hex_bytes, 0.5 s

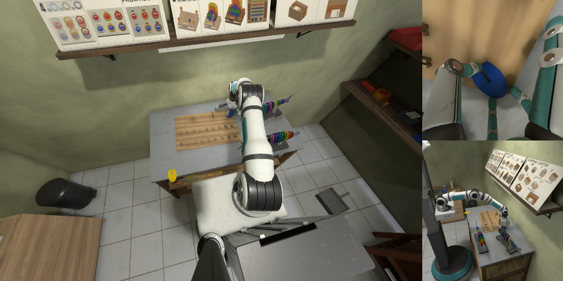R 156 875 790, -2 100 3, 47 -2 88, 74, tips 0 -45 147, 113 -36 129, 26 37 146, -27 36 147, -113 -37 129. Base. Head -14 59. Camera 897, 0 86 51, 100 0 0

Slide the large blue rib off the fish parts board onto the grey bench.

7D86E07F982480037785C800800800800800800800800800800800800800800800800800800800800
